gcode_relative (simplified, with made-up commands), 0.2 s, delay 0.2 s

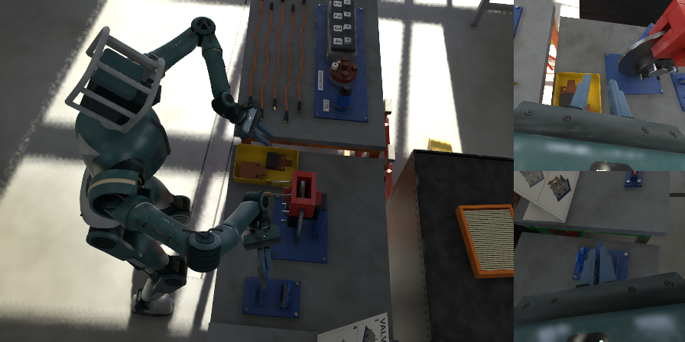R 466 -339 210, 17 -71 -68, -97 -23 0, 5. L 486 126 240, 75 -23 -62, -30 -95 0, 28. Base. Camera 346 -984 1742, 5 54 -84, 100 -2 5

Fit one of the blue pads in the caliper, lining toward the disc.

T1 G91 G1 X5.7 Y11.6 Z37.4 A0.1 B0.0 C12.2 S0.0
